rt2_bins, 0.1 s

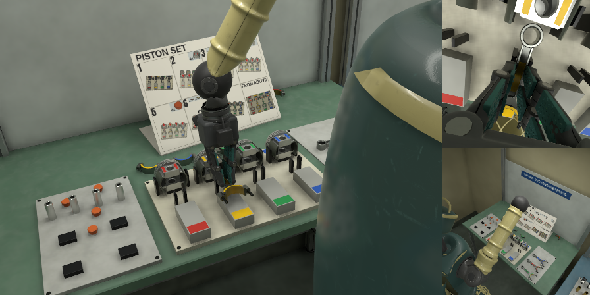R 614 -52 71, -14 3 -99, -20 -98 0, 15. Base. Camera -108 410 675, 72 -46 -52, -56 -82 -5

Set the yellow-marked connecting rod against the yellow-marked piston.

0 129 128 129 128 128 128 255 128 128 128
